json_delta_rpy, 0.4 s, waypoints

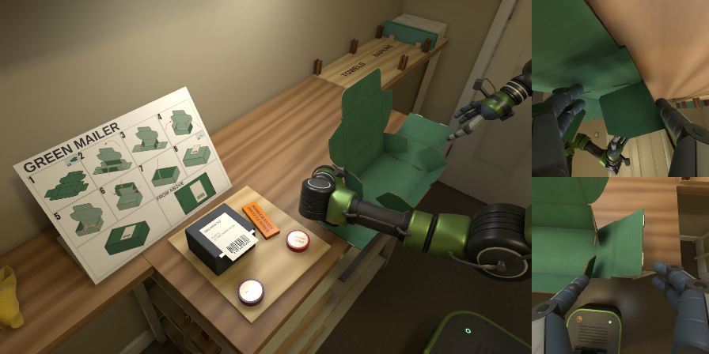R 485 -194 132, 56 5 -83, 17 -98 5, 89, tips 0 -53 145, 12 52 147, -12 52 147. L 604 136 35, -24 -76 -60, 89 -42 17, 99, tips 0 58 146, 12 -58 146, -12 -57 147. Base. Camera 317 808 720, 49 -54 -68, -74 -68 1

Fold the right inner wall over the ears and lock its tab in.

{"right": {"position": {"x": -0.5, "y": -81.2, "z": -50.7}, "rotation": {"roll": -5.9, "pitch": -14.4, "yaw": 14.8}, "thumb": {"thumb_x": 0.0, "thumb_y": -0.5, "thumb_z": -0.2}, "index": {"index_x": 0.0, "index_y": 0.1, "index_z": -0.8}, "middle": {"middle_x": 0.0, "middle_y": -0.5, "middle_z": 0.8}}, "left": {"position": {"x": -0.8, "y": 0.3, "z": -9.1}, "rotation": {"roll": -0.4, "pitch": -2.1, "yaw": -0.2}, "grip": 0.67, "thumb": {"thumb_x": 0.0, "thumb_y": -3.6, "thumb_z": 0.6}, "index": {"index_x": 0.0, "index_y": 2.0, "index_z": 0.9}, "middle": {"middle_x": 0.0, "middle_y": -0.4, "middle_z": -0.4}}, "base": {"forward": 0.1, "left": 0.1, "turn_left": 0.0}}
